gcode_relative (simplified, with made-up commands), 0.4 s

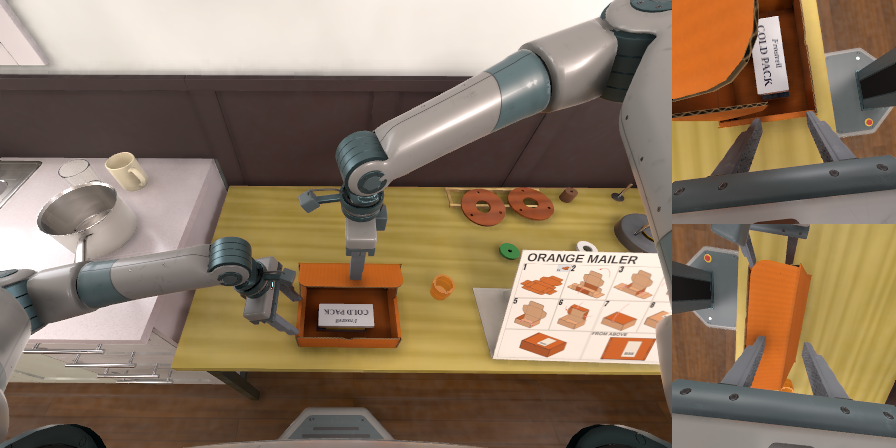R 451 -40 1054, 1 0 -100, 100 -2 1, 60. L 399 103 887, 0 -33 -95, -100 1 0, 72. Base. Head 0 52. Camera 129 0 1587, 62 0 -79, 0 -100 0

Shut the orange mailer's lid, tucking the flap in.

T1 G91 G1 X-40.9 Y0.1 Z-66.1 A0.0 B-5.0 C-0.1 S60.0
